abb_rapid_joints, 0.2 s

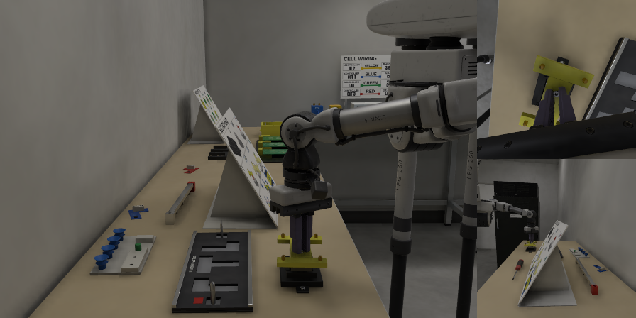R joints -78 107 92 130 78 78 -143, 600 84 73, 0 1 -100, 100 5 0, 9. Torso joints 631. Base. Camera 1064 829 436, -40 -89 -21, -91 41 -2
MoveAbsJ [-78.1,107.2,92.0,129.8,78.5,78.0,-143.1], vmax, fine, tool0;
g_MoveTo 9.5;
Set_torso [631.4];
Set_base [0.0,0.0,0.0];

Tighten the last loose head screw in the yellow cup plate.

MoveAbsJ [-78.0,105.3,91.2,129.6,79.3,80.0,-116.9], vmax, fine, tool0;
g_MoveTo 0.4;
Set_base [-0.2,-0.1,0.0];
